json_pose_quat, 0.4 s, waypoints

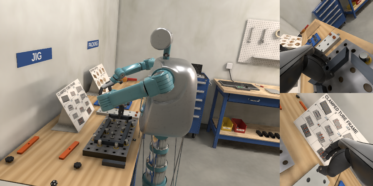R 462 -300 168, 0 0 -100, 94 35 0, 30, tips 15 24 124, 24 70 125, 7 70 125. L 305 -150 92, 0 0 -100, 0 100 0, 20, tips 16 -29 124, 24 -63 125, 6 -63 125. Base. Camera 47 1239 733, 9 -95 -30, -99 -12 10
{"right": {"position": [0.462, -0.300, 0.168], "rotation": [0.001, 0.571, 0.821, 0.001], "gripper": 0.030, "thumb": [0.015, 0.024, 0.124], "index": [0.024, 0.070, 0.125], "middle": [0.007, 0.070, 0.125]}, "left": {"position": [0.305, -0.150, 0.092], "rotation": [0.002, -0.002, -1.000, 0.001], "gripper": 0.020, "thumb": [0.016, -0.029, 0.124], "index": [0.024, -0.063, 0.125], "middle": [0.006, -0.063, 0.125]}, "base": [0.000, 0.000, 0.000]}

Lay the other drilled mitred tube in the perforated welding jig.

{"left": {"position": [0.303, -0.151, 0.088], "rotation": [0.003, -0.010, -1.000, -0.005], "gripper": 0.005, "thumb": [0.017, -0.047, 0.119], "index": [0.023, -0.054, 0.123], "middle": [0.006, -0.055, 0.122]}}
